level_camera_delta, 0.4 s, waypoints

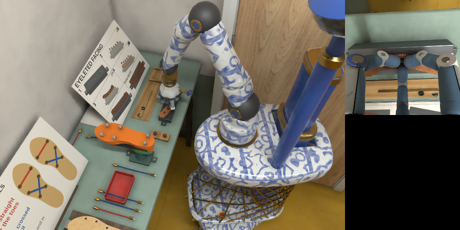R -42 1145 884, 0 100 0, -76 0 -65, 10, tips 0 -13 132, 10 6 132, -12 7 133. Base. Camera 1178, -2 81 58, 100 3 0

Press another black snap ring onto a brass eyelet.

R500498500500500500490t500515488i479488481m521488481 B500500500
